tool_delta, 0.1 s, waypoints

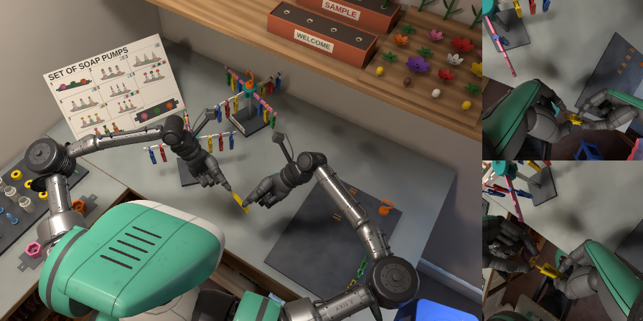R 9 958 537, -79 33 -52, -1 84 54, 1, tips 15 37 124, 16 61 125, 7 45 63, -10 43 56, -22 42 51. L -43 933 575, 63 45 -63, 5 -84 -54, 10, tips 15 -29 124, 15 -65 125, 6 -43 75, -10 -41 66, -22 -39 59. Base. Camera 1181, 0 82 58, 100 0 0

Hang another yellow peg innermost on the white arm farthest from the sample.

R501501500500499500499t501508497i502490497m500500500r500500500l500500500 L500500500500500500493t500495500i501506500m500500499r500500499l500500500 B500500500
